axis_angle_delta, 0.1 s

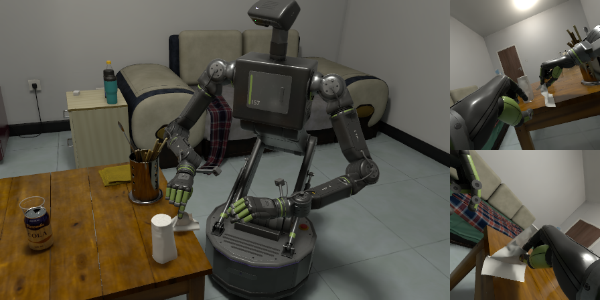R 566 -116 631, 62 11 -78, 73 29 62, 0, tips 12 42 125, 18 52 126, 7 44 66, -10 42 59, -21 41 54. L 511 32 631, 31 -72 -62, -58 36 -73, 9, tips 15 -29 124, 16 -64 124, 7 -43 73, -10 -40 66, -22 -39 59. Camera 1427 360 1323, -84 -33 -43, -39 92 5

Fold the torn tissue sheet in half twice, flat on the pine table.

right position: 0.0 0.0 0.0; thumb: 0.3 0.7 -0.2; index: 0.1 -0.7 -0.2; middle: 0.0 0.0 0.0; ring: 0.0 -0.1 0.1; little: 0.0 0.0 0.1
left position: 0.8 -1.5 0.6; rotation: -0.39 0.83 0.40 12.6; gripper: 0.7; thumb: 0.0 -0.3 0.0; index: 0.0 0.3 0.0; middle: 0.0 0.0 -0.1; ring: 0.0 0.0 -0.1; little: 0.1 0.0 -0.1
